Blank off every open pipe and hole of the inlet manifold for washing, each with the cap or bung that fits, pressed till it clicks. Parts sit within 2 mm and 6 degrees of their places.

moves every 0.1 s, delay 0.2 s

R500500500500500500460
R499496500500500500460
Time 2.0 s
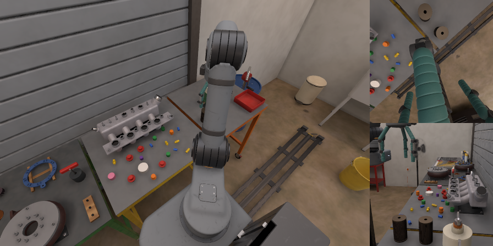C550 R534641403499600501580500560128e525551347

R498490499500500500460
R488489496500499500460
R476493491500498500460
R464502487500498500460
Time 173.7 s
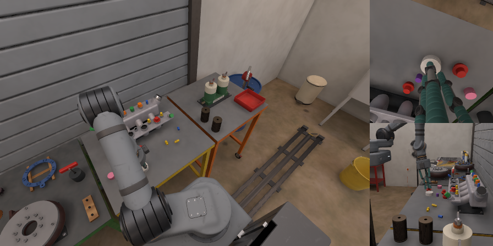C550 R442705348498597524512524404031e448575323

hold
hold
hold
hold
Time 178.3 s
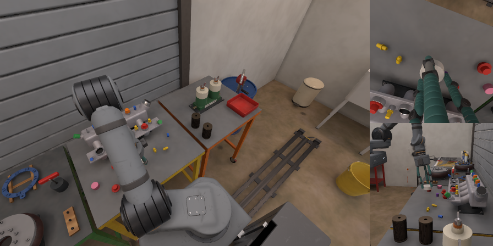C550 R442695350497597524511524404054e451565321

B501434501
B501435500
B500438500
B500442500
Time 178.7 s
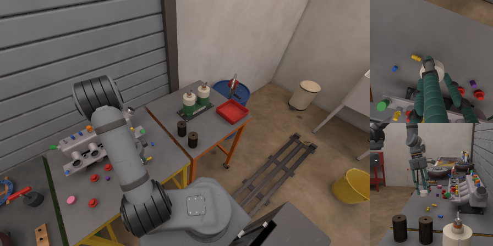C550 R442695350497597524511524404054e450565321

B500448500
B500456500
B500465500
B501474500
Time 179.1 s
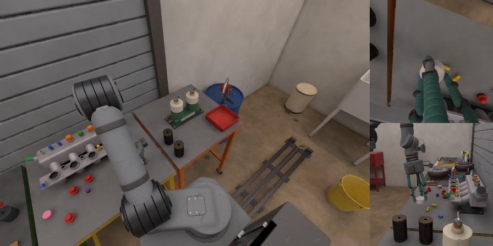C550 R441695350497597524511524404054e450565320

B501485500
hold
hold
hold
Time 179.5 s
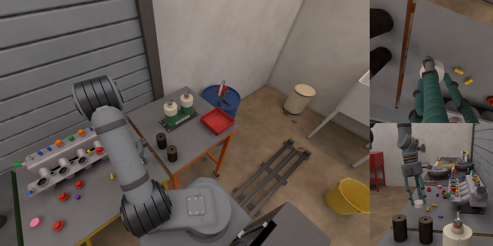C550 R441695350497597524511524404054e450565320

hold
hold
hold
hold
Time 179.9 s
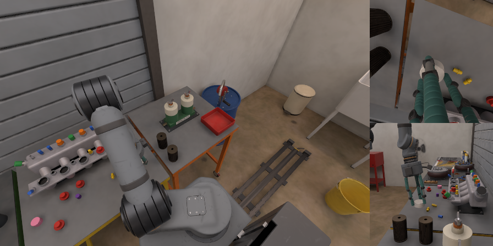C550 R442695350497597524512524404054e450565321

R500493500
R500486501
R497479504498499502500
R494474509497499504500
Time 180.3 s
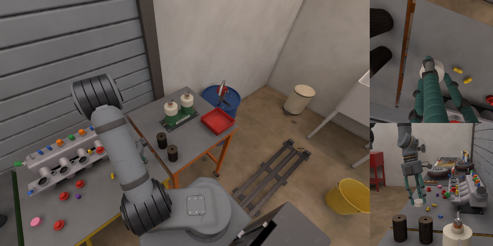C550 R442691351497597524511525404054e451563320

R490476516496498506500
R485482523495497507500e517487521
R482484526495497508500e518492526
R480483530494497510500e519496523
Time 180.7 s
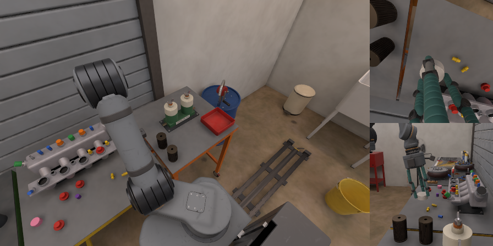C550 R437682357489597519513521403054e457555325

R474481538493496512500e517502525
R470482543492495514500
R469485545492495514500
R469487548493495514500
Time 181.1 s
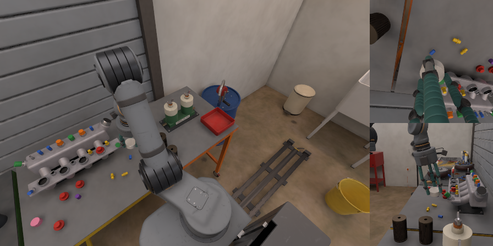C550 R428676372473596508516513402054e464556337

R470489546494496514500
R469490545494496514500
R468491545493496515500
R467493543493496515500
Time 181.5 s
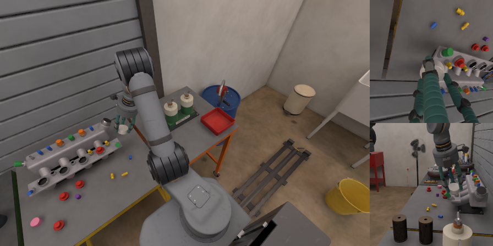C550 R414671391455589496521506402054e466566354

R468496540494496514500
R469500533495497513500
R470506523496498511500
R474511512497499508500
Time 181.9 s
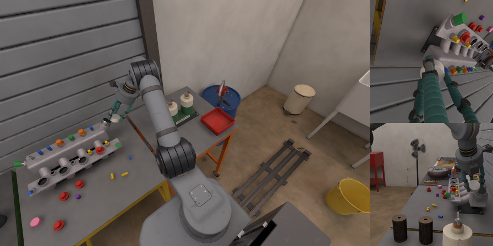C550 R401668407440578483527500404054e467586371

R481512502498500505500
R489510498
hold
R500502499
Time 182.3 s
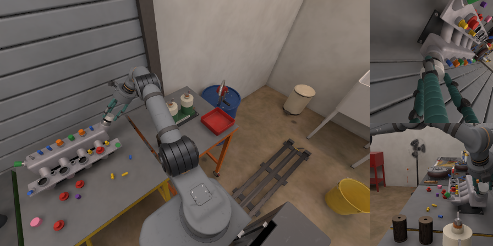C550 R393673410434572480529499404054e465599375

hold
R500501500
hold
hold
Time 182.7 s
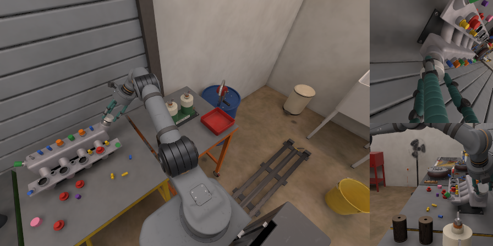C550 R392673410434572480528499404054e465598375

R500501500
R500502499
R499503498
R498504497
R497504497
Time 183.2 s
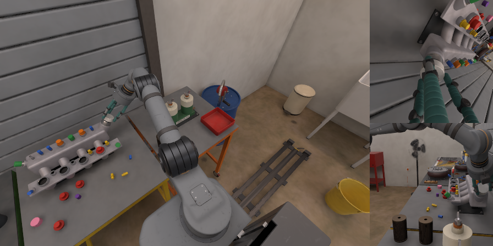C550 R392674409434573480528499404054e464599375

R497504498
R497504498
R497504497
R497504497
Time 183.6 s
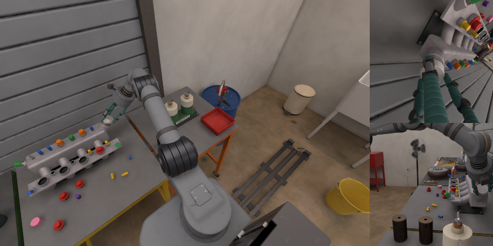C550 R391676408434573480528499404054e463599374

R497504498
R497504498
R497503498
R496505497
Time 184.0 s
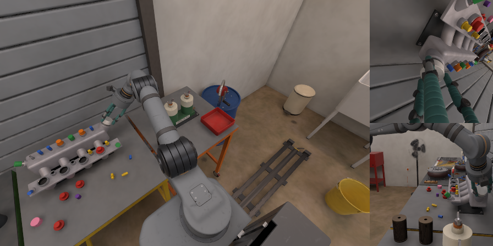C550 R390677407434573480528499404054e462600374

R494506496
R493508495
R492510494
R491511493
